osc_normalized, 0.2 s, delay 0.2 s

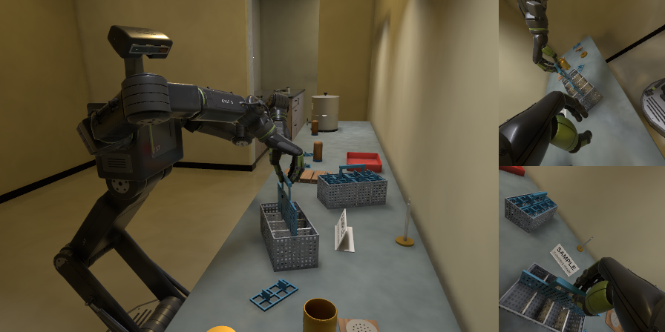R 531 -76 224, 2 -3 -100, 94 35 1, 7, tips 17 31 125, 25 52 126, 5 54 126, -12 55 121, -27 51 109. L 441 178 204, -1 0 -100, -22 98 0, 24, tips 16 -28 124, 24 -66 126, 6 -66 125, -10 -40 66, -21 -39 60. Base. Camera 676 -962 530, -27 92 -29, 96 27 -3

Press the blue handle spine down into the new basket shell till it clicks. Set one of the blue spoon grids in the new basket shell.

[0.002, 0.001, -0.061, 0.000, 0.000, 0.000, 1.00, 0.000, 0.000, 0.000, 0.000, 0.000, 0.000, 0.000, 0.000, 0.000, 0.000, 0.000, 0.000, 0.000, 0.000, 0.000, 0.000, 0.000, 0.000, 0.000, 0.000, 0.000, 0.50, 0.000, 0.000, 0.000, 0.000, 0.000, 0.000, 0.000, 0.000, 0.000, 0.000, 0.000, 0.000, 0.000, 0.000, 0.000, 0.000, 0.000, 0.000]
